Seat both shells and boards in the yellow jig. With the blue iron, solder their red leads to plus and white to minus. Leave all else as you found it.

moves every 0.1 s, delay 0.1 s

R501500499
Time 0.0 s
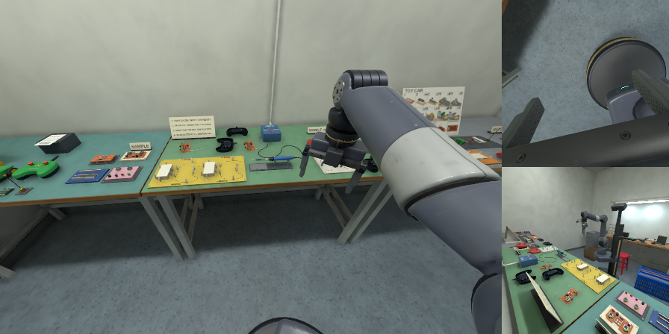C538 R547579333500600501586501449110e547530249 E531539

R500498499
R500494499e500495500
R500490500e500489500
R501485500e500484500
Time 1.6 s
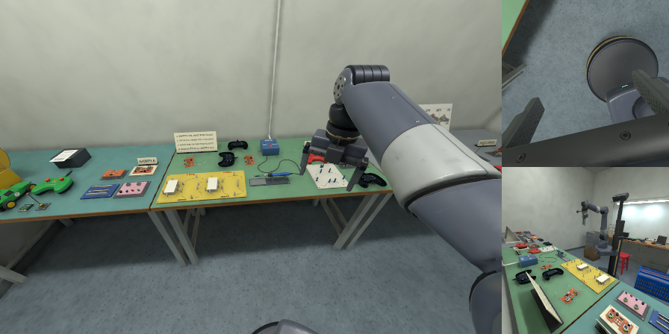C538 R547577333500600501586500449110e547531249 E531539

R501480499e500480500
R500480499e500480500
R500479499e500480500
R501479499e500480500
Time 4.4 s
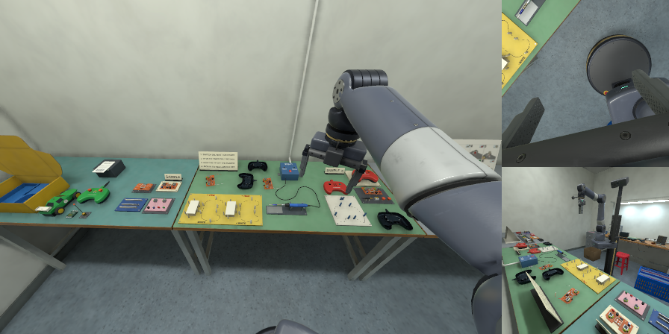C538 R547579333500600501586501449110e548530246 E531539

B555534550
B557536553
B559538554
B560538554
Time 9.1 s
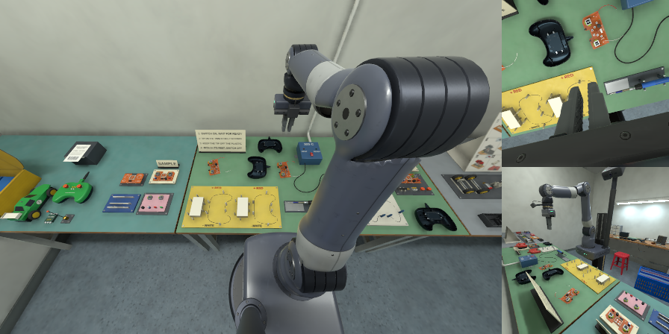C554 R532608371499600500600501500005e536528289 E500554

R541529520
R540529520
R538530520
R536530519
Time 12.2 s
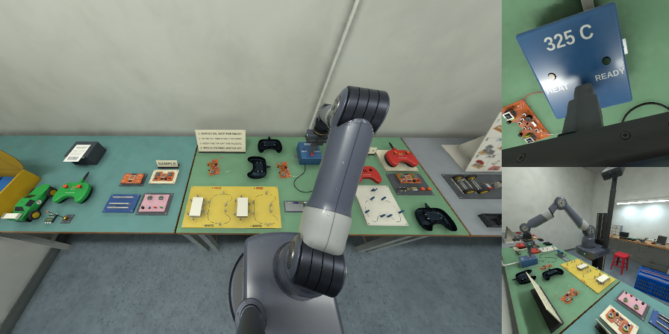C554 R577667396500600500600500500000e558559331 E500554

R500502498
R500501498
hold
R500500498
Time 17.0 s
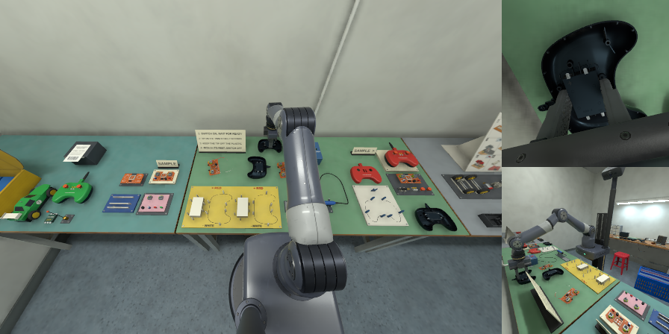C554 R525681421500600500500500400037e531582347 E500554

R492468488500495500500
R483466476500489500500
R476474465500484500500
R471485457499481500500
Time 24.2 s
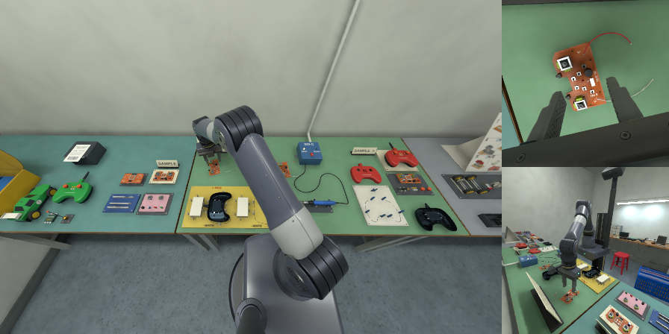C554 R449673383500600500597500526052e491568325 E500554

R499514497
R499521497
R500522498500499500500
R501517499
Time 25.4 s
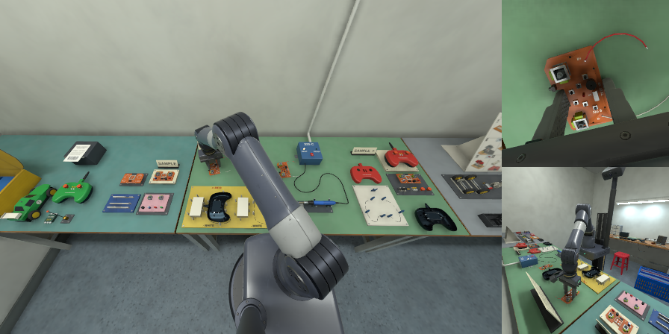C554 R448684382500600500596500527043e488574328 E500554

hold
hold
hold
hold
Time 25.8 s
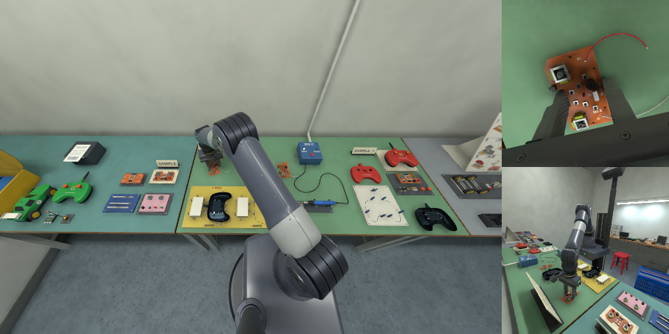C554 R448684382500600500596500527043e488574328 E500554

hold
R501499498
hold
hold
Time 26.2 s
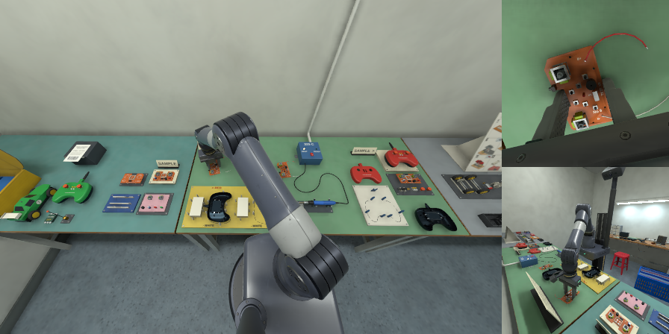C554 R448684382500600500596500527043e488574328 E500554

hold
R500491499
R500482498
R499471490500502501500
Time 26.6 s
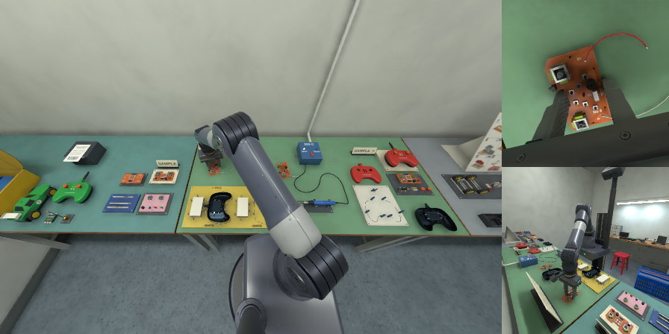C554 R448683381500600500596500527043e489573327 E500554

R498465480500503500500
R495470468500504500500
R493481458500505500500
R492490453500506500500
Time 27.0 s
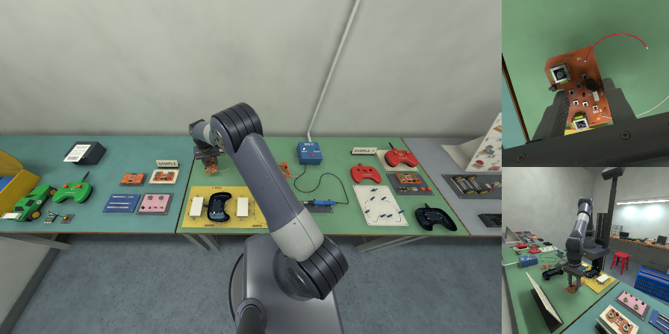C554 R446671374500600500597500523043e490562320 E500554

R492494451500506500500
R492497451499506500500
R492499451499506500500
R492500451500507500500
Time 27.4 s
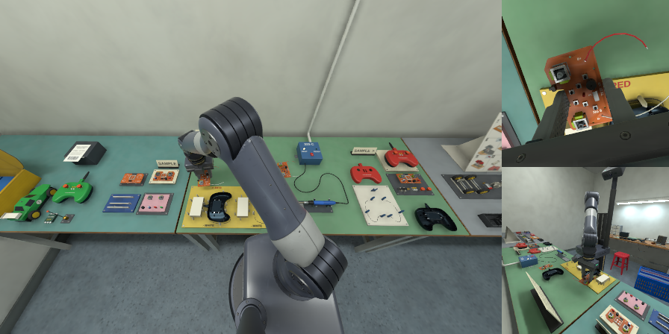C554 R443668353500600500599500514043e489553309 E500554

R492499451500507500500
R492500453500506500500
R493502458500505500500
R495506469500504500500
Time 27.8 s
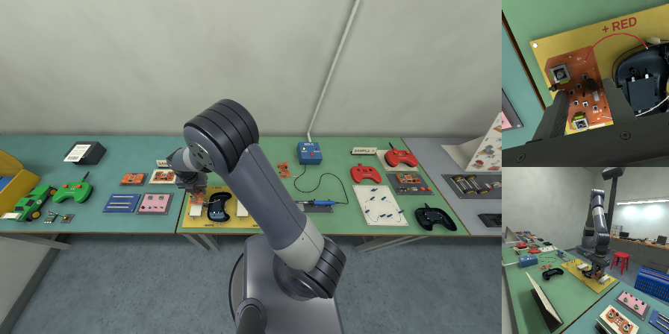C554 R439668332500600500600500504043e487548298 E500554

R498508483
R500505492499501500500
hold
hold
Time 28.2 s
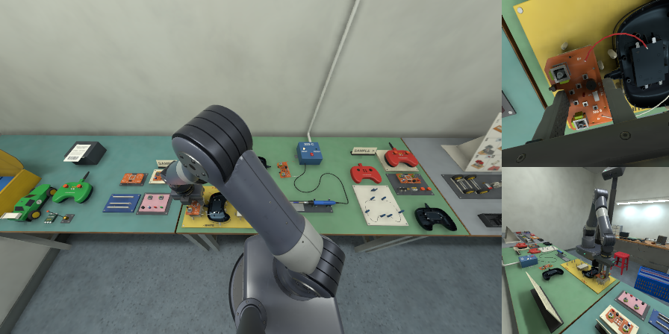C554 R438671323500600500600500500043e485547294 E500554

hold
hold
R501507501
R501515501
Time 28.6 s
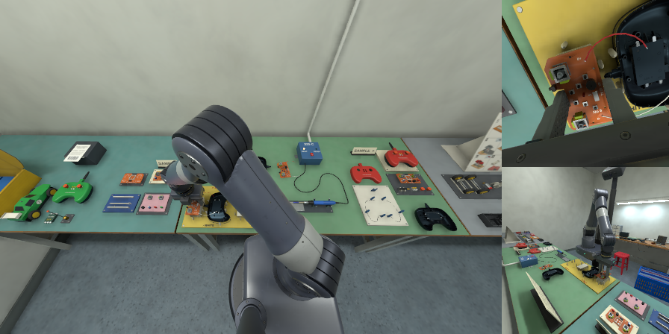C554 R438671323500600500600500500043e485548294 E500554

R501516500499500500500
R501511500
R501506500
hold
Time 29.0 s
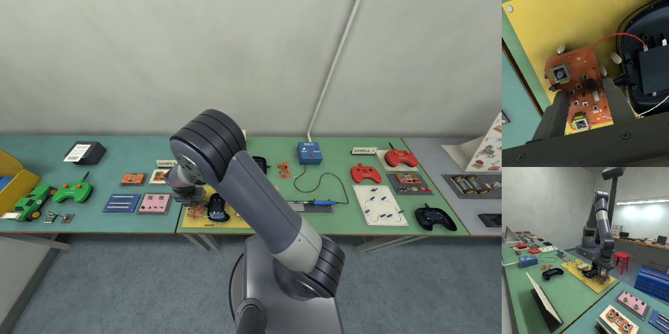C554 R438677323501600499600499500043e482551297 E500554

hold
R501499500
hold
hold
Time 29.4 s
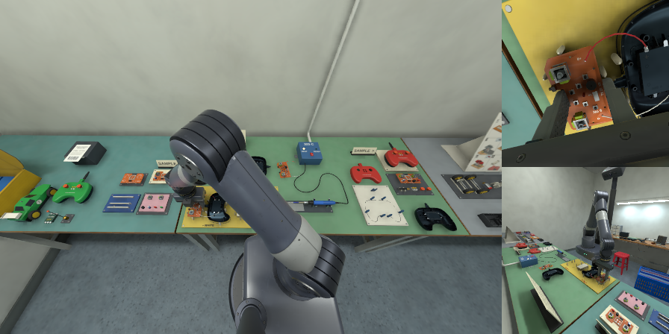C554 R438677323500600499600500500043e482551297 E500554

hold
R500500500500500500510
R500500500500500500508
hold
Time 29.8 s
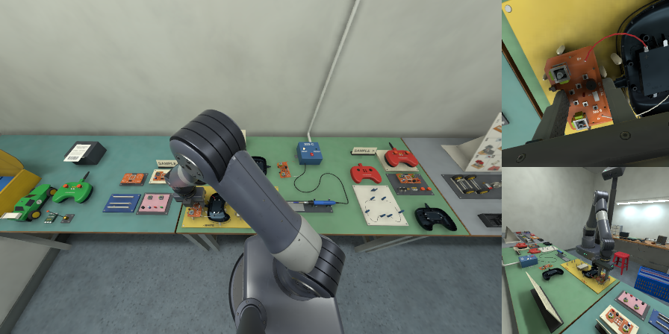C554 R438677323501600499600499500043e482551297 E500554

hold
hold
hold
R501490499
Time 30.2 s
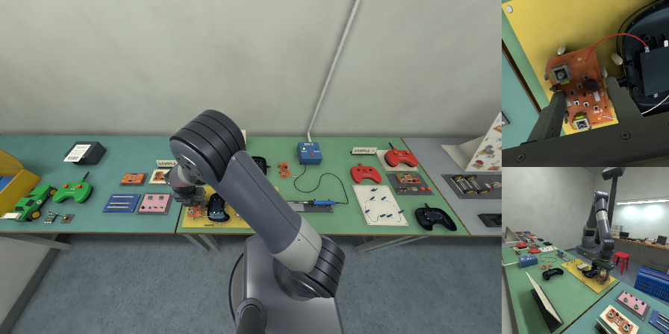C554 R437677323500600499600500500051e481551297 E500554

R503480500
R512469507
R523464516500500500492
R534470525
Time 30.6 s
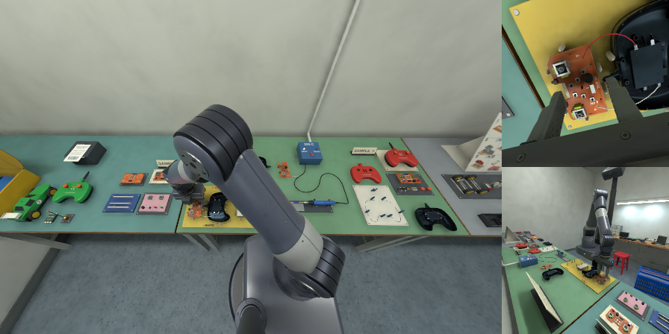C554 R440669324500600499600500500051e486547295 E500554

R541483530
R544493533
R545498533501500500500
R545499533
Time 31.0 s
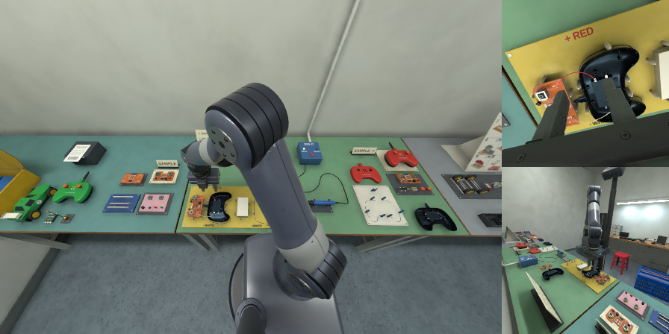C554 R456661337500600499600500500043e498540298 E500554

R545499533
R544500533
R545500533
R545499533
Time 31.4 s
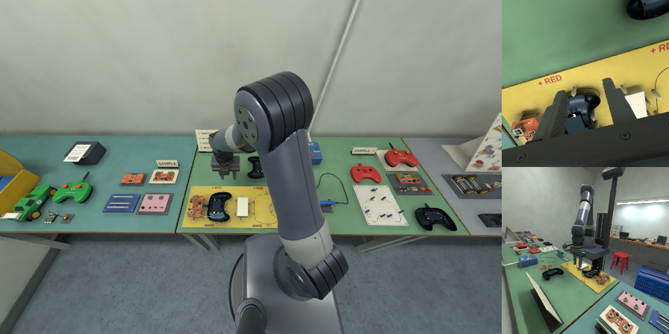C554 R475661352500600499600500500043e508540305 E500554

R544499533500501500500
R544500533
R544502533
R540508529
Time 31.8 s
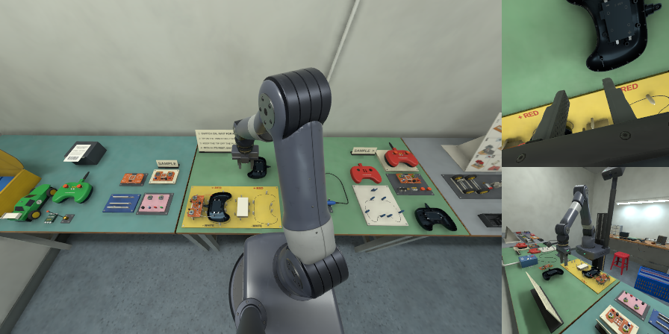C554 R494661367500600499600500499043e517542313 E500554

R535515525
R522519516501500500500
R509519506
R502512500
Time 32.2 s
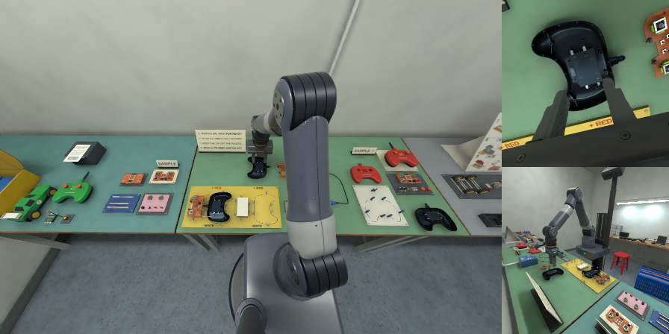C554 R508667378499600499600501499043e522547321 E500554

hold
hold
hold
hold
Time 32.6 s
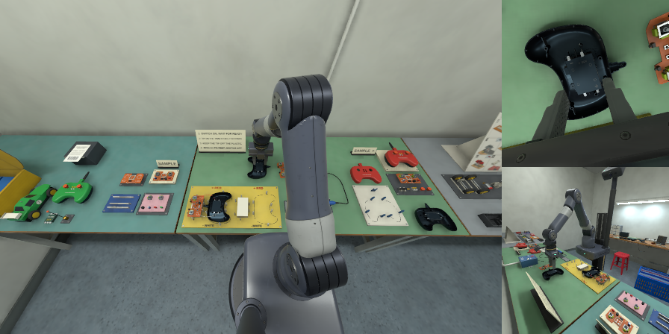C554 R508670378500600500600500499043e522548323 E500554

R501505500
R501511501500499500500
R501518502
R501522501
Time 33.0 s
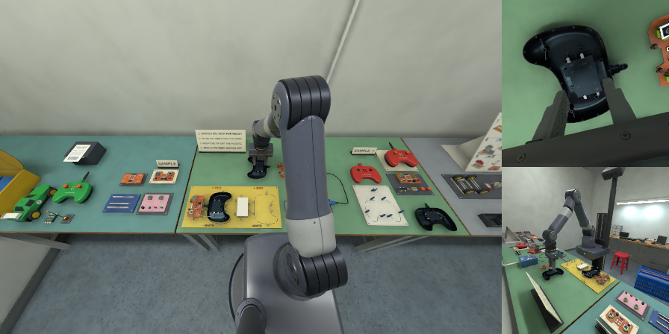C554 R509672379500600500600500500043e522550324 E500554

R501519500
R500512499
R500505499
hold
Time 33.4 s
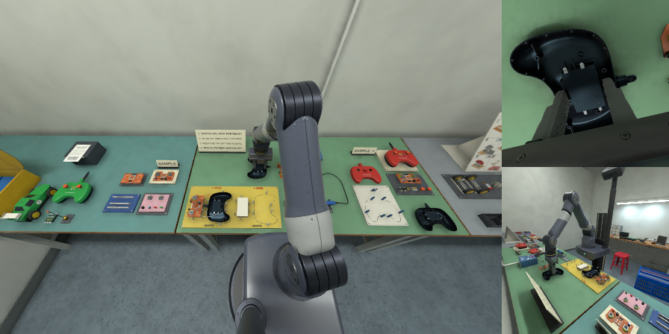C554 R509680379500600500600500500043e521555329 E500554

R501500499500500500490
hold
hold
hold
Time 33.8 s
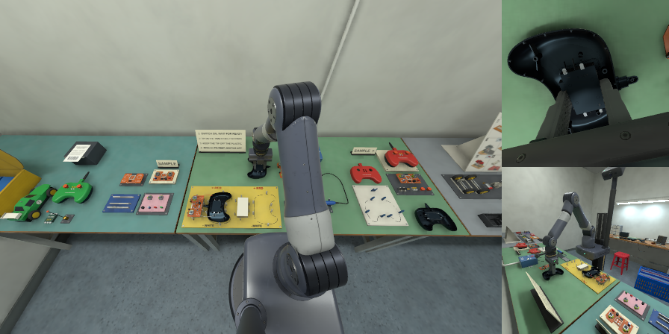C554 R509681379500600500600500500037e521555329 E500554

hold
hold
R500489500
R500479498500497500500
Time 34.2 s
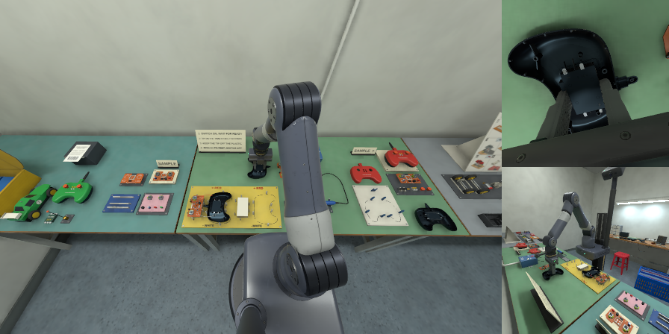C554 R509681379500600500600500500037e521555329 E500554

R501472491500486500500
R502471483500475500500
R501477478500467500500
R501487477500464500500
